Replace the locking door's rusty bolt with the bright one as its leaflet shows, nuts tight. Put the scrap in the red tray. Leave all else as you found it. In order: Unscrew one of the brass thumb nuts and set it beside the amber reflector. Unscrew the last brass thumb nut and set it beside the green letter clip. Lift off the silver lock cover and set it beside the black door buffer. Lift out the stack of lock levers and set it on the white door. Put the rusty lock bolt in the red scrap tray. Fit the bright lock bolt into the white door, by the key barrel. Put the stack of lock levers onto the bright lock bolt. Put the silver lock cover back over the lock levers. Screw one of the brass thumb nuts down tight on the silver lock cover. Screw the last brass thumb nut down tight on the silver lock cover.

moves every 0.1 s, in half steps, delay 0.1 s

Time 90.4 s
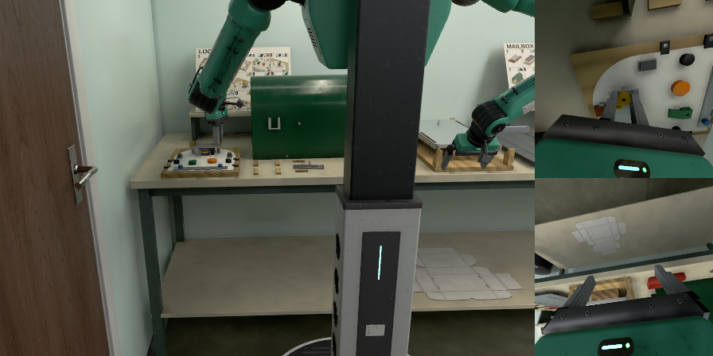C518 R647606599499581559400500499110e719505558 L452612706500600500480500402023e455551613

L504498501502382502500
L504498501500382502500
L504498501500388500510e537512507
L504498499502428500500
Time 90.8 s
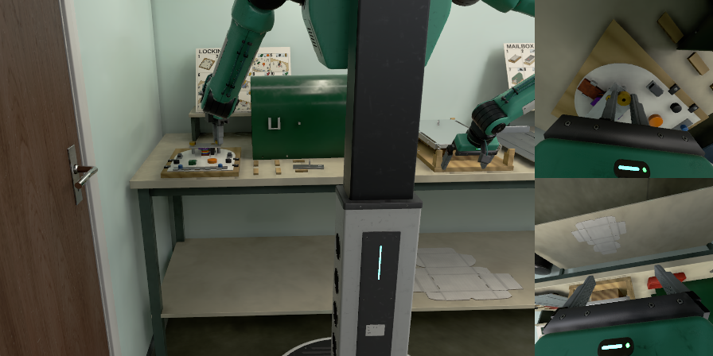C518 R646606599499581559400500499110e719505558 L451612706500600499568500427025e465555614

hold
L498498498500496500500
L498498500500508498500
L498498500500548500500
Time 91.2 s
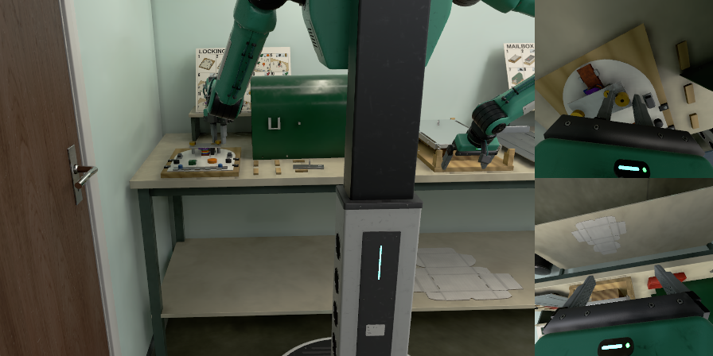C518 R647606599499581559400500499110e719505558 L452612706500600500582500443033e466556614

L498498498500592500500
L498498498500614500500
L498498498500618498500
L498498498500618498500
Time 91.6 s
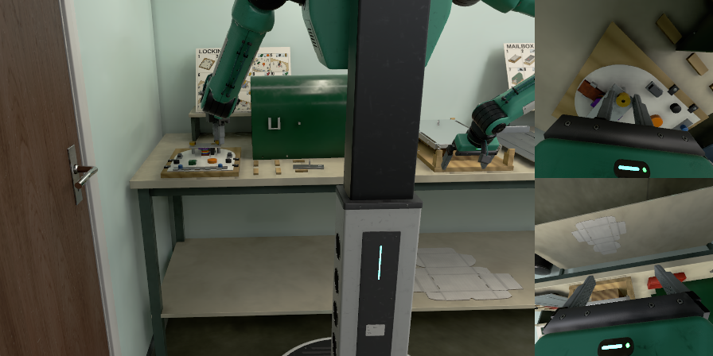C518 R647606599499581559400500499110e719505558 L452612706499600500541500409033e461554613

L496498497500618498500e459476502
L498498498500618500500
L498498498500618500500
L500498498500618498500
